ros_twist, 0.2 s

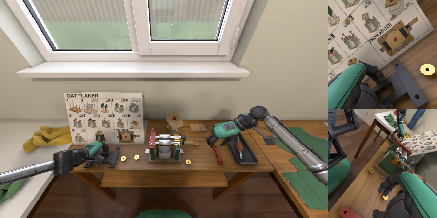R 396 -259 106, 1 1 -100, -1 100 1, 37, tips 15 21 124, 23 73 125, 7 73 125, -9 40 66, -21 39 59. L 378 318 21, 3 -1 -100, -100 0 -3, 48, tips 14 -15 124, 24 -79 126, 6 -79 126, -10 -43 56, -22 -42 51. Head 0 38. Camera 110 0 585, 75 0 -66, 0 -100 0

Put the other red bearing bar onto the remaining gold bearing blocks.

right_twist: {linear: {x: -0.005, y: -0.113, z: -0.154}, angular: {x: -0.01, y: 0.02, z: -0.02}}
right_gripper: {position: 0.037}
right_thumb: {thumb_x: 0.000, thumb_y: 0.000, thumb_z: 0.000}
right_index: {index_x: 0.000, index_y: 0.000, index_z: 0.000}
right_middle: {middle_x: 0.000, middle_y: 0.000, middle_z: 0.000}
right_ring: {ring_x: 0.000, ring_y: 0.000, ring_z: 0.000}
right_little: {little_x: 0.000, little_y: 0.000, little_z: 0.000}
left_twist: {linear: {x: 0.000, y: 0.000, z: 0.000}, angular: {x: 0.00, y: 0.00, z: 0.00}}
left_gripper: {position: 0.034}
left_thumb: {thumb_x: 0.000, thumb_y: 0.000, thumb_z: 0.000}
left_index: {index_x: 0.000, index_y: 0.000, index_z: 0.000}
left_middle: {middle_x: 0.000, middle_y: 0.000, middle_z: 0.000}
left_ring: {ring_x: 0.000, ring_y: 0.000, ring_z: 0.000}
left_little: {little_x: 0.000, little_y: 0.000, little_z: 0.000}
head: {pan: 0.00, tilt: 0.00}
